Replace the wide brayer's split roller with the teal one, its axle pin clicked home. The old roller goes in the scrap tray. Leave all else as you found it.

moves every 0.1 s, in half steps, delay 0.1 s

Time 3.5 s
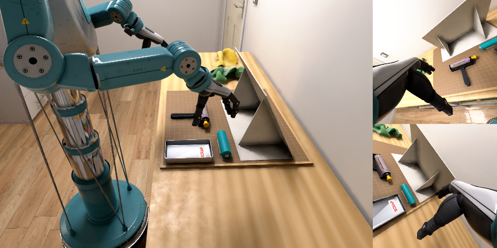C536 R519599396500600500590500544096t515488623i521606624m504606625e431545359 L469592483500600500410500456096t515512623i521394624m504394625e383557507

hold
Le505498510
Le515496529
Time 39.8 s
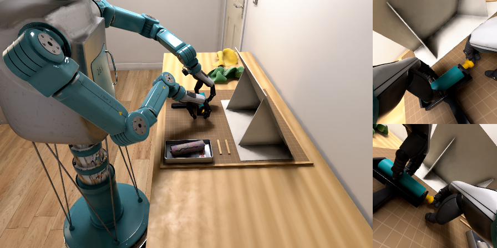C536 R514649472521598506598479499027t515525625i521567625m504568626e457612399 L519646500487599490401487498028t513476624i520433625m503432625e454579559

R495494492i504502501 L499504487497502501500
R497488465500494500500i504502500 L499502483497500501500t505476493i500514496m501508498
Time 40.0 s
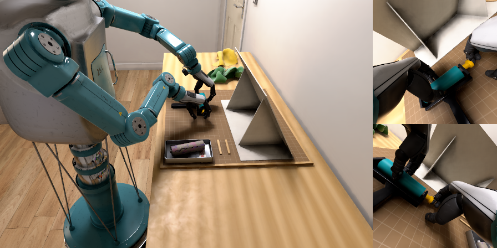C536 R514648471521598507598479500028t515525625i522567626m504568626e457612398 L519646500487599490401487498028t513476624i520433625m503432625e454579559

R499480435497496501500 L500500471500498500500
R498472411494498501500i500501500 L501500455502496501500t504477494
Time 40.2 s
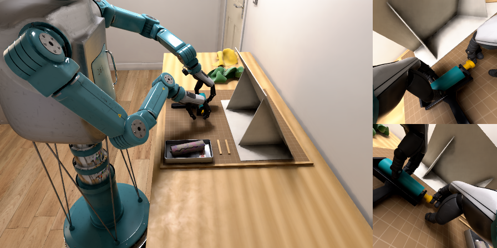C536 R513647469521598508598479501028t515525625i524568626m504568626e457612394 L520646500487599489401487498028t513476624i520433625m503432625e454579559

R497464402493500500500i497500500e503494414 L502500439500496500500i500513496
R494460406493500500500i496499500e504488417 L501500432500496500500
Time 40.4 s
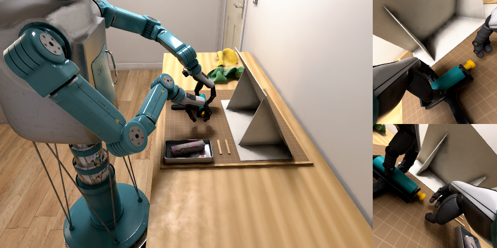C536 R513644459521598506598479503028t515525625i525569626m504568626e457613386 L520646495487599490401486496029t513476624i520433625m504431626e456580556

R494462417493500500500e501488429 L499500432500494500500t503478494
R496472440e499490450 L500500445
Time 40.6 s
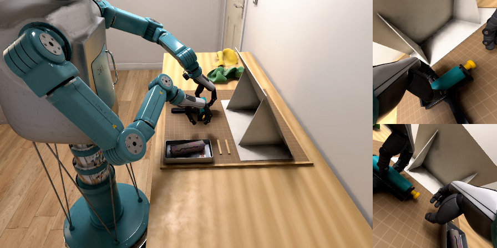C536 R513640449521598504598479503028t515525625i523569626m504568626e457612377 L520646488487599489401487495029t514476624i520433625m504431626e459582551

R499482461 L501500462
R500492481497500501500 L500500481
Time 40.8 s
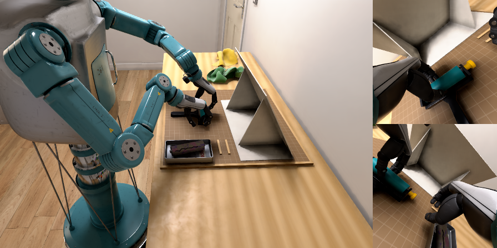C536 R512637442521598502598479503028t515525625i521568626m504568626e457611371 L520646482487599489401487493029t513476624i521433625m504431626e462584547

R499498494 L500500493500498500500
hold
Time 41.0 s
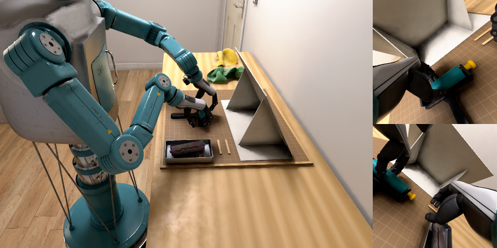C536 R512636439521598502598479504028t515525625i521568626m504568626e457610369 L520646480487599489401487493029t513476624i521433625m504431626e463584545

R500500500
R501500498t500498500i500502500m500502500 Lt502484496i500510497m500506498
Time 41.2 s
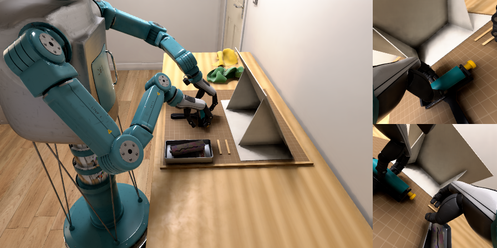C536 R512636439521598501598479504028t515525625i521568626m504568626e457610369 L520646480487599489401487492029t513476624i521433625m504431626e463584545

R499494494t500493500i500507500m500507500 Lt501494499i500503499m500502499
R493486488t500487500i500513500m500513500 Lt500501500i500499500m500499500
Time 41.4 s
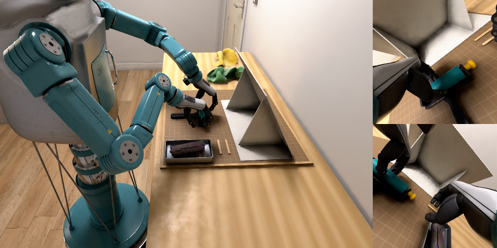C536 R512636439521598501598479504030t515524625i521569626m504569626e457610369 L520646480487599489401487492029t513476624i521433625m504431626e463584545

R487474480t500487500i500513500m500513500 L500498500t500501500i500499500m500499500
R481464474 Lt500502500i500498500m500498500
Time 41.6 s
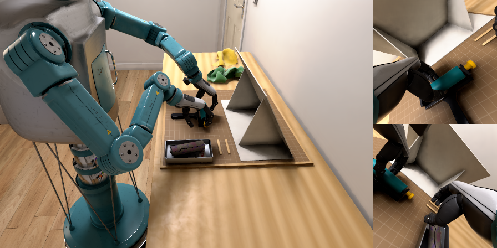C536 R511633438521598501598479504046t515517625i521578626m504578626e457610368 L520645480487599489401487492032t513477624i521431625m504430626e463584545

R479458470 Lt500502500i500498500m500498500
R481458471 L500498500t501505500i500495500m500495500
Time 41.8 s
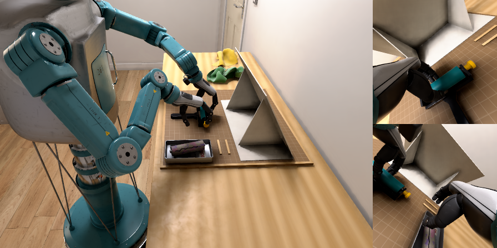C536 R509629434521598501598479504057t515511625i521583626m504583626e456609366 L520645480487599489401487492034t513478624i521430625m504429626e463584545

R485470479 L500490500t501509500i500490500m500490500e504488505
R492482487 L499478502t502511500i500488500m500489500
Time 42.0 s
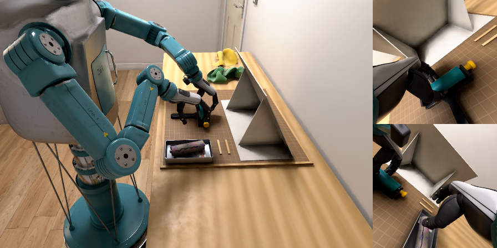C536 R507626432521598501598479504058t515510625i521583626m504584626e456608363 L520645479487599489401487492037t513480624i521429625m504427626e463584545

R497492493 L493456507t501508500
L486438515t501504500
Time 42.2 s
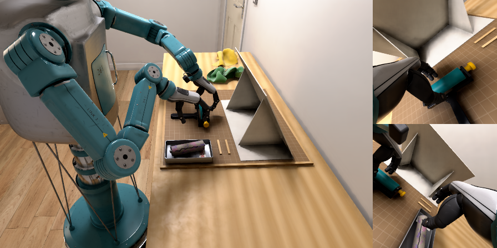C536 R506623430521598501598479504058t515510625i521584626m504584626e456608362 L519642480488599489401487492054t514488625i521419625m504418626e464582546

L476426525
L467426533
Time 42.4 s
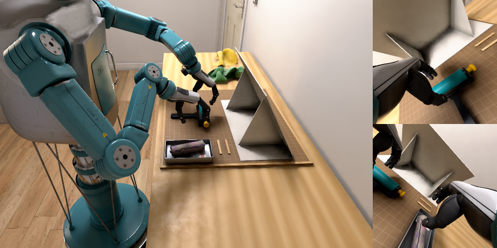C536 R506623430521598501598479504058t515510625i521584626m504584626e456608362 L518634482488599489401487492058t515490625i521417625m504417626e463580548

L467438533
L471454526
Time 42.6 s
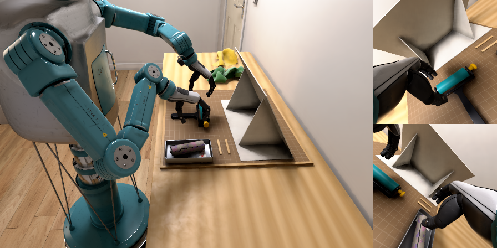C536 R506623430521598501598479504058t515510625i521584626m504584626e456608362 L514626485488599489401487492058t515490625i521417625m504416626e461576553

R500500500 L483476515
hold
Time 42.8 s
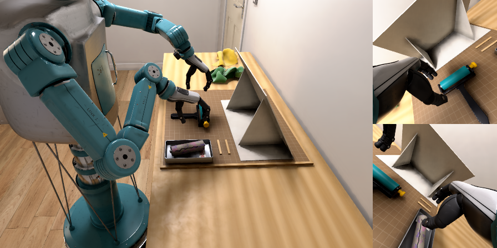C536 R506623430521598501598479504058t515510625i521584626m504584626e456608362 L511623487488599489401487492059t515490625i521417625m504416626e459574557

L500500500
hold
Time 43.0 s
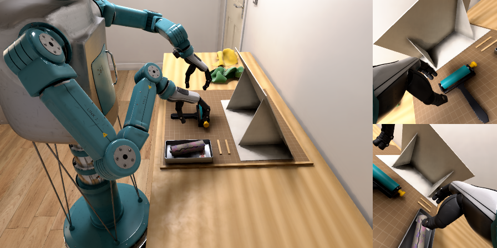C536 R506623430521598501598479504058t515510625i521584626m504584626e456608362 L511622488488599489401487492059t515490625i521417625m504416626e459573557

hold
hold
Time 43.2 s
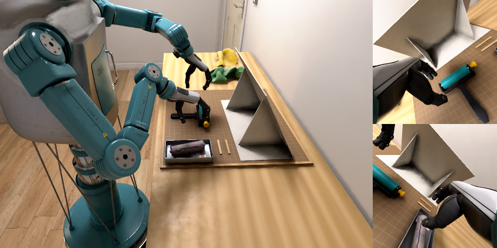C536 R506623430521598501598479504058t515510625i521584626m504584626e456608362 L511622488487599489401487492059t515490625i521417625m504416626e459573557

hold
hold
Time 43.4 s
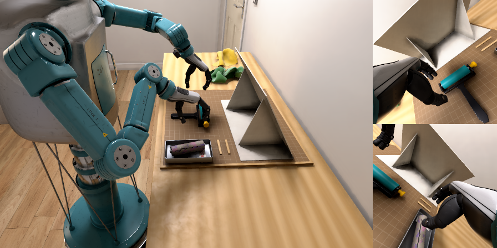C536 R506623430521598501598479504058t515510625i521584626m504584626e456608362 L511622488487599489401487492059t515490625i521417625m504416626e459573557

hold
hold
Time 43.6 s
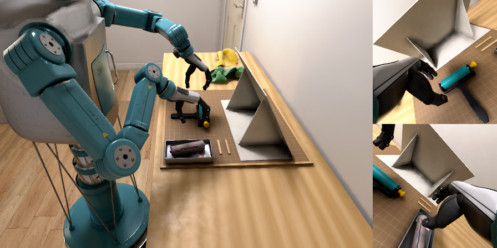C536 R506623430521598501598479504058t515510625i521584626m504584626e456608362 L511622488487599489401487492059t515490625i521417625m504416626e459573557

hold
hold
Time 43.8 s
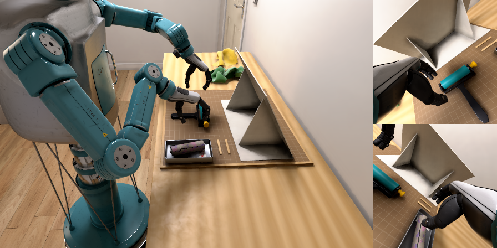C536 R506623430521598501598479504058t515510625i521584626m504584626e456608362 L511622488487599489401487492059t515490625i521417625m504416626e459573557

done
